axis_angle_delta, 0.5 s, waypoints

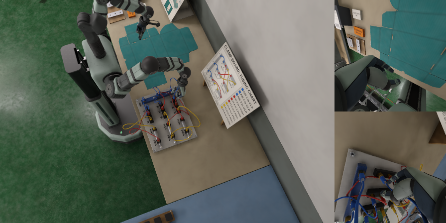R 396 -286 909, -75 13 -65, 44 -65 -62, 12, tips 12 22 105, 13 57 105, 5 37 62, -8 34 56. L 317 149 990, -54 -52 -66, 0 -79 62, 13, tips 13 -22 104, 13 -58 106, 5 -37 62, -9 -34 56. Base. Camera 186 -910 2408, 8 33 -94, 94 -34 -4

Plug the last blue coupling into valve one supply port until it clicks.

right position: 0.1 -0.4 -1.4; gripper: 1.3; thumb: 0.0 0.0 0.0; index: 0.0 0.0 0.0; middle: 0.0 0.0 0.0; ring: 0.0 0.0 0.0
left position: 0.0 0.0 0.0; rotation: 0.69 -0.72 0.00 0.1; thumb: 0.0 0.0 0.0; index: 0.0 0.0 0.0; middle: 0.0 0.0 0.0; ring: 0.0 0.0 0.0
base: 0.0 0.0 0.0
